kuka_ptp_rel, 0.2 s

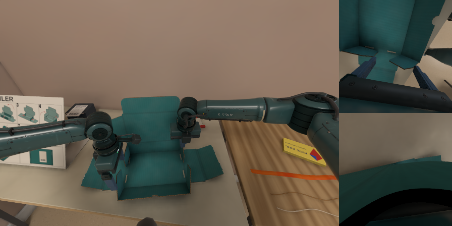R joints 88 33 -99 98 -102 76 -110, 495 -125 83, 16 -1 -99, -6 -100 0, 0. L joints 85 39 -95 112 83 -83 -21, 405 130 87, 0 -1 -100, -100 7 0, 101. Torso joints 321. Base. Camera 115 -12 526, 81 -12 -58, -14 -99 0

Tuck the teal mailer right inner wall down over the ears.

R: PTP_REL {A1 -0.02, A2 -0.05, A3 -0.02, A4 -0.04, A5 -0.02, A6 -0.01, A7 0.01}
L: PTP_REL {A1 0.57, A2 -1.34, A3 0.55, A4 -3.87, A5 1.05, A6 -0.34, A7 -2.61}
L: GRIP(93.3)
